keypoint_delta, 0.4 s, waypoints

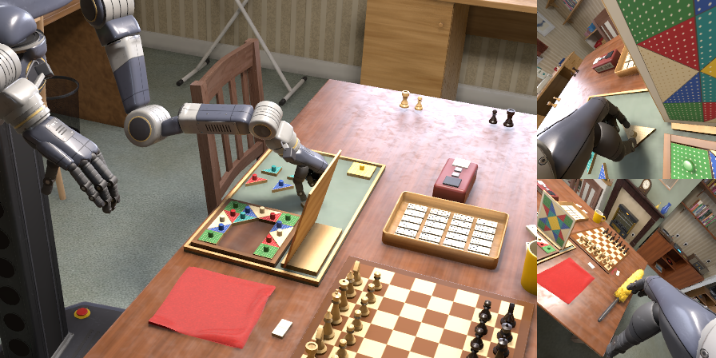R -294 662 1069, 0 100 0, 97 0 -25, 96, tips 15 -12 123, 21 106 124, 4 106 125, -13 107 122, -28 104 102. L 121 980 1591, 0 100 1, -97 0 -26, 10, tips 15 -29 124, 15 -65 125, 6 -43 74, -10 -40 66, -21 -39 60. Base. Camera 1024, 1 51 86, 100 -2 0

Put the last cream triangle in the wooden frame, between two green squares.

R500500500 L501512500507499502493499498t500496500i501508500m500500500r500500500l500500500 B500500500
